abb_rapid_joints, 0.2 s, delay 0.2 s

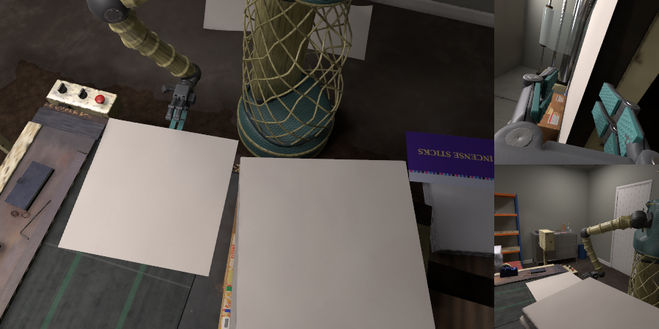R joints 146 107 -60 104 -64 108 68, 152 -662 13, 77 -63 1, 0 -1 -100, 62. Torso joints 822. Camera 903 -795 1196, -36 22 -91, 48 88 2
MoveAbsJ [146.1,106.7,-60.2,104.0,-63.9,108.4,67.6], vmax, fine, tool0;
g_MoveTo 62.3;
Set_torso [822.3];

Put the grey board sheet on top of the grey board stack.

MoveAbsJ [147.4,106.6,-59.0,102.0,-62.7,105.2,68.3], vmax, fine, tool0;
g_MoveTo 17.9;
